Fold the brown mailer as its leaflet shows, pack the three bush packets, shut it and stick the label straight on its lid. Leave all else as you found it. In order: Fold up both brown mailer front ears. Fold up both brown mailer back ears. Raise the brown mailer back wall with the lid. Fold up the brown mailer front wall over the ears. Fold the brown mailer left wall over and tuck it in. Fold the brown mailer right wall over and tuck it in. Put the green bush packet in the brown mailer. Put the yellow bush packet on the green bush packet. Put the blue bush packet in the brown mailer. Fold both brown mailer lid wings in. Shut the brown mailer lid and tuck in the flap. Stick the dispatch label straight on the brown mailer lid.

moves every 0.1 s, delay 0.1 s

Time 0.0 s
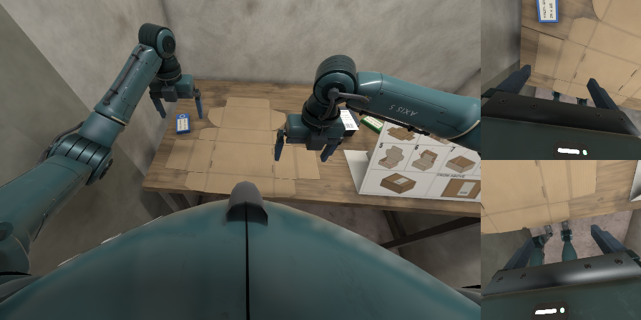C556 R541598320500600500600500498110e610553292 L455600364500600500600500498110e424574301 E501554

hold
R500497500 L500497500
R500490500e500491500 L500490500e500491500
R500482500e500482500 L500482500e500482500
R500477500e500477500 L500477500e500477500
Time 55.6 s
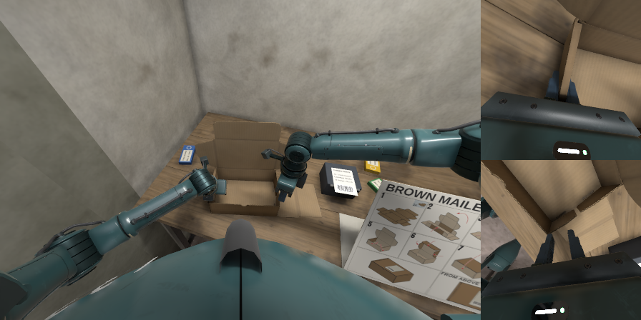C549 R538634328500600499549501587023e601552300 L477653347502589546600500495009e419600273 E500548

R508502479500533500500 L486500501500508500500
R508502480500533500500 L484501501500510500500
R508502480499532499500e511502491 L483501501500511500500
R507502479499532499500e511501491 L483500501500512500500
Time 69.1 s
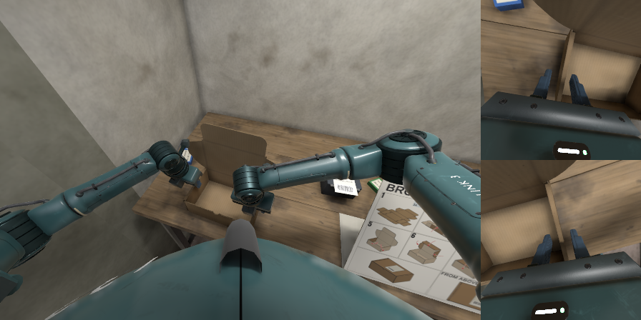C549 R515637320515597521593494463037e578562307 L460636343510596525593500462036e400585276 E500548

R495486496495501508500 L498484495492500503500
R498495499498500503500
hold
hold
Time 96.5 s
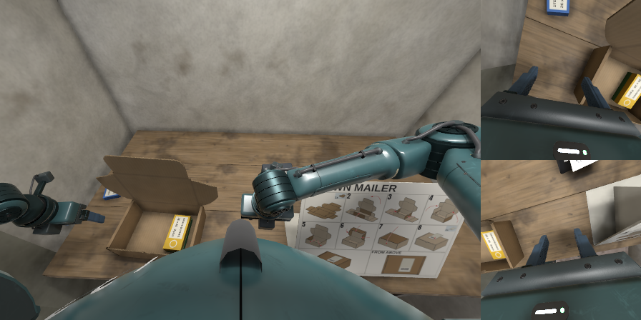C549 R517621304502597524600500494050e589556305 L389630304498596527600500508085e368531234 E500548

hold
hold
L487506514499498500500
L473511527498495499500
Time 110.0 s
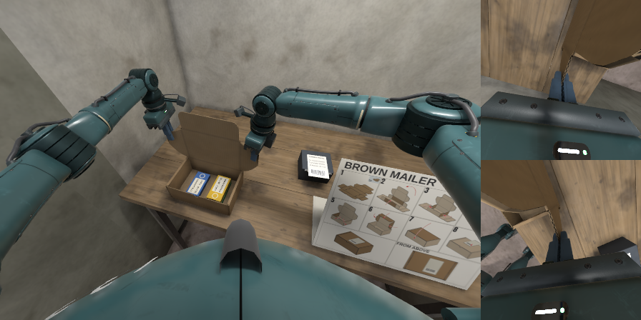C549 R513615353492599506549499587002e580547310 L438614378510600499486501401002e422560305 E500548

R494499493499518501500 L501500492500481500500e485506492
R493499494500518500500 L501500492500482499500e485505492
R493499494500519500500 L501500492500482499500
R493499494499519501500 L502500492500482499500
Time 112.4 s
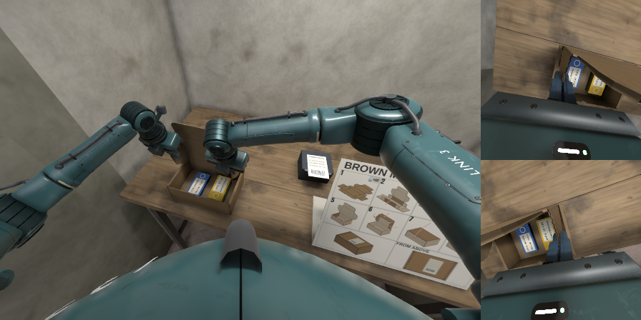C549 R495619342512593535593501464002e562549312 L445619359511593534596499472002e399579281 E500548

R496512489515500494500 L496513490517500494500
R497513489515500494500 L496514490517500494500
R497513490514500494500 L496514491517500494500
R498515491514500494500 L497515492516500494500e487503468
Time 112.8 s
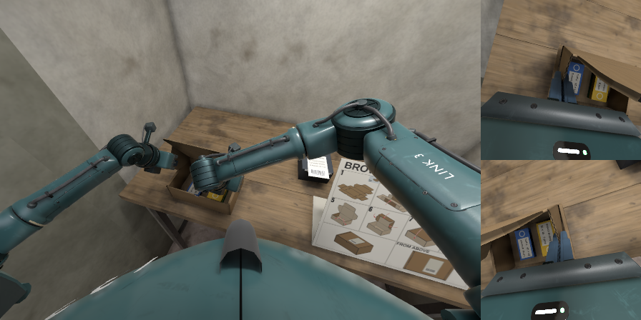C549 R494624338519579558594503465002e554550312 L444624355518580557596498472002e390583265 E500548

R498515493514501494500 L497516493517500494500
R498516494515501494500 L497516494517500494500
R499515495514501495500 L498516494515500495500
R500509497508501497500 L499510496510500496500
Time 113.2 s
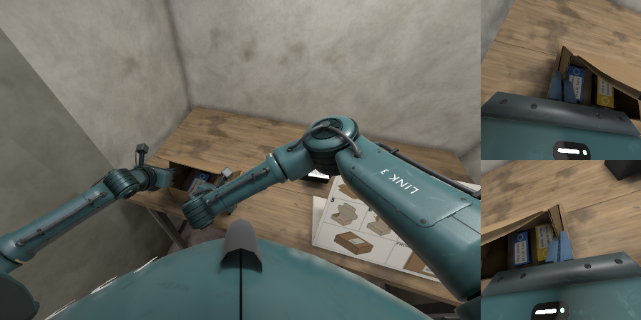C549 R493631335525561575594504466002e543557309 L443630352524562574596497471002e386586251 E500548

R500503498502500498514 L499505498
L499502500500500500500
R500500500498501500500
hold
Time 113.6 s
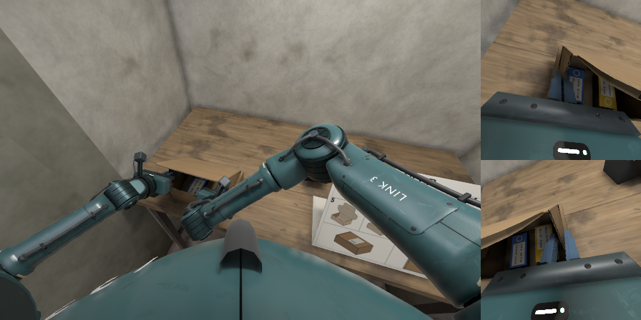C549 R493632335526557578594503466016e540560307 L443632352525557578596497471002e387588247 E500548

hold
hold
R498495493
R496490486
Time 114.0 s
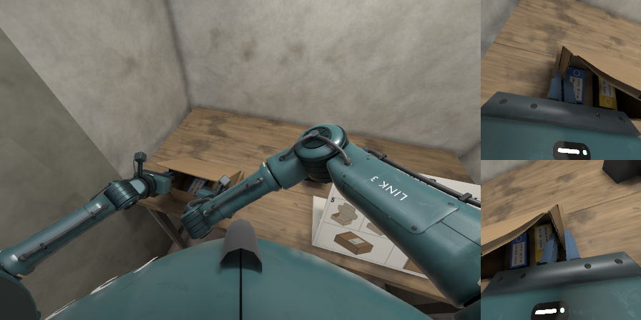C549 R493632334527557577594503465016e540560307 L443632352525557578596497471002e387588247 E500548

R495487483
R498488484500499501500
R508492487500492508500
R519496491499486515500
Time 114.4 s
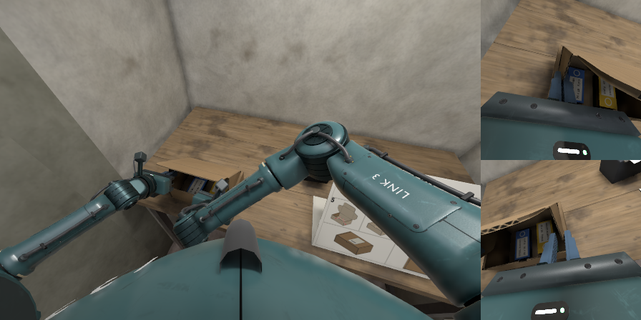C549 R492627327524558578594505468016e539559307 L443632352525557578596497471002e388588247 E500548

R524498493492485520500e570492509 L500501500
R522498493485488522524
R513495495481493524500
R504492498480498525500
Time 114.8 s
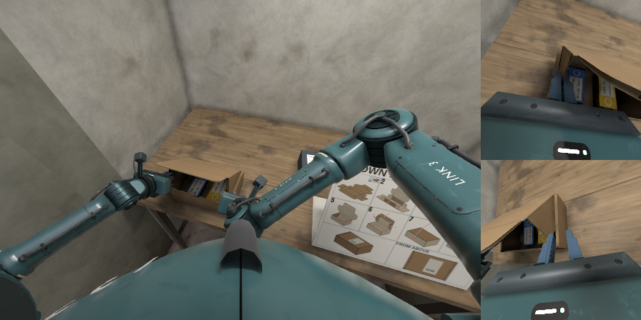C549 R501626324490572569594530483026e566555311 L442632352525557578596497471002e387588246 E500548

R500491499480500526500e556490486
R501491499479500526500
R501491499479500526500
R500491500479500525500
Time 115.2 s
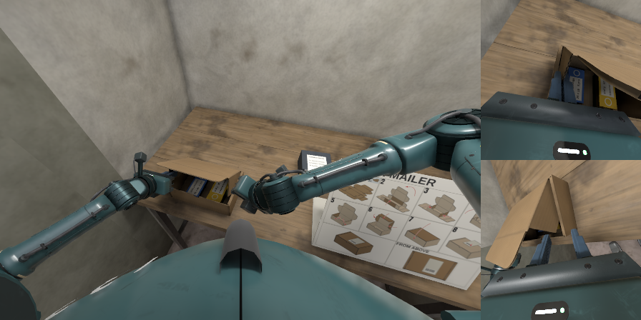C549 R502623323460580544577556469040e591551305 L443632352525557578596497471002e388588247 E500548

R500492499479500526500e531493482
R499490500480500527500e524488486
R497488501486500529500e519498486
R494486502493501531500e516509486
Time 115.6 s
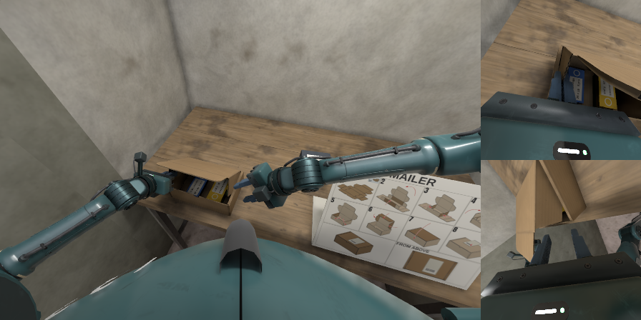C549 R502619323430569521553569450040e605548298 L443632352525557578596497471002e387589247 E500548

R493486500495501531500e511519487
R492486500495500531500e506522490
R492485501496501532500e500523494
R493485501496501532500e495526496
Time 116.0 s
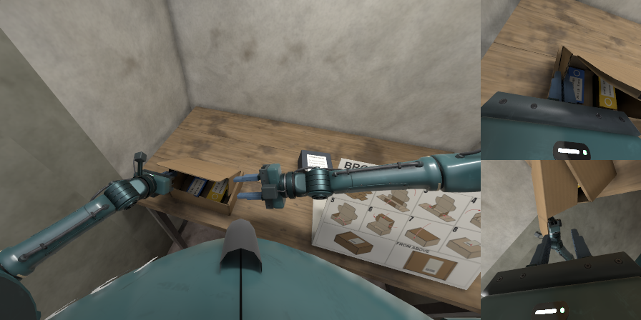C549 R499613323407532518517580443040e610554293 L443632352525557578596497471002e387588247 E500548

R493485501496501532500e490531497
R493487500496501530500e486531498
R496492500497501519500e489521499
hold
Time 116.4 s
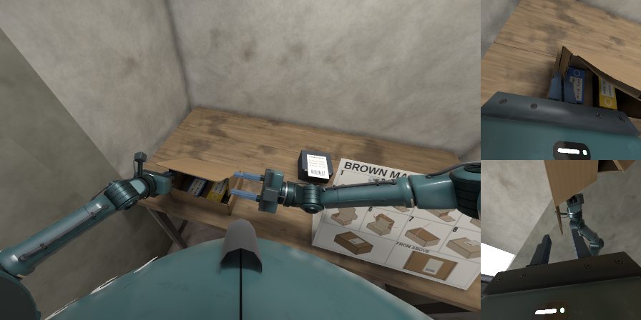C549 R496607323402490518481575437040e607566291 L443632352525557578596497471002e387589247 E500548

R499499500
R499499500
hold
hold
hold
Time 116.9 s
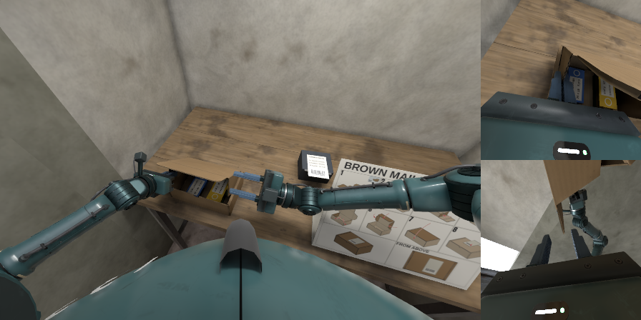C549 R495606323402488518479575437040e606568291 L443632352525557578596497471002e388588247 E500548

R499500501
hold
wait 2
R487499502500500500490
R475498504
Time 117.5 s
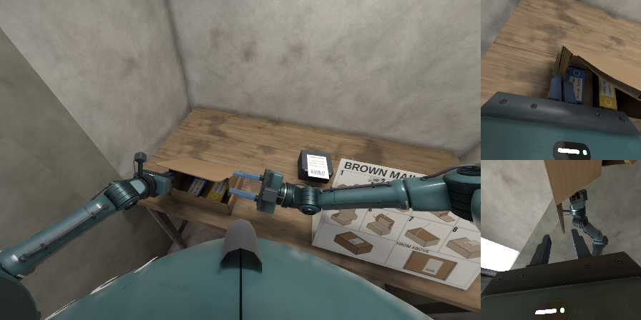C549 R495606323402488518479575437040e605568291 L443632352525557578596497471002e388588247 E500548

R476499504500499500500
R484499503500499500470 L500501500499500500514
R492499501
R497500500
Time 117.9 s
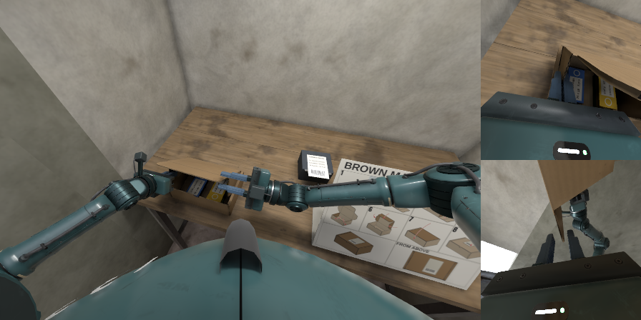C549 R486606324402488517480575437021e599570295 L443632352525557578596497471002e388588247 E500548

hold
R500501500
hold
L499499499
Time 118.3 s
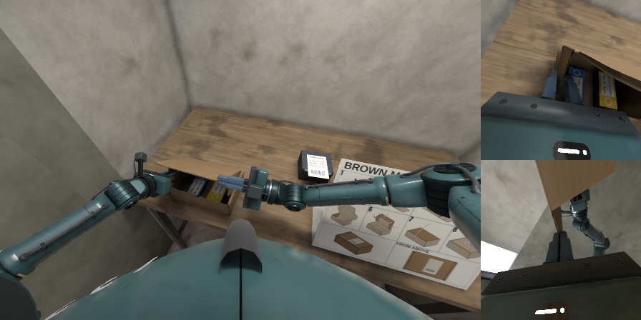C549 R485605325402488517480575437002e599570295 L443632352525558578596497471016e387588247 E500548

R500501500500500500500 L497495494
L494490488
L492488484
L492489485500501499500
